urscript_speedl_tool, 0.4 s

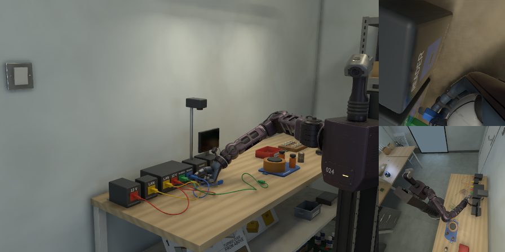R 35 534 1548, -88 0 -47, 1 100 -1, 5, tips 13 30 104, 20 47 106, 5 48 105, -9 36 47, -18 35 43. Base. Camera 574, 0 20 98, 100 -1 0

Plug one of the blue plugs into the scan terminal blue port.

speedl(in_tool([0.019, -0.002, 0.006, 0.03, 0.00, 0.00]), a=5)
rq_move(255)
set_thumb([0.000, 0.000, 0.000])
set_index([0.000, 0.000, 0.000])
set_middle([0.000, 0.000, 0.000])
set_ring([0.000, 0.000, 0.000])
set_little([0.000, 0.000, 0.000])
set_base([0.000, 0.000, 0.000])
